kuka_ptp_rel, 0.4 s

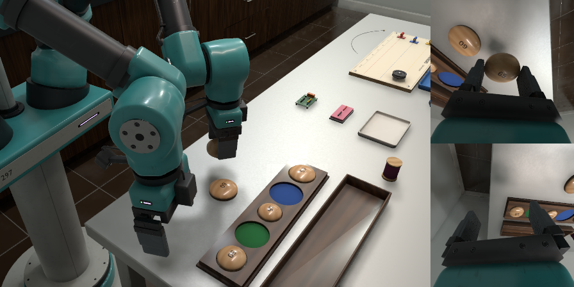R joints -8 40 89 -24 52 10, 698 -228 118, 8 3 -100, -21 98 1, 94. L joints -22 46 96 -24 49 85, 640 50 67, -1 0 -100, -70 71 1, 64. Camera 969 -566 590, -39 70 -60, 87 49 0

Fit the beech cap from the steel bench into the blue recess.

L: PTP_REL {A1 1.41, A2 8.92, A3 -20.24, A4 2.80, A5 10.06, A6 -6.51}
L: GRIP(59.1)
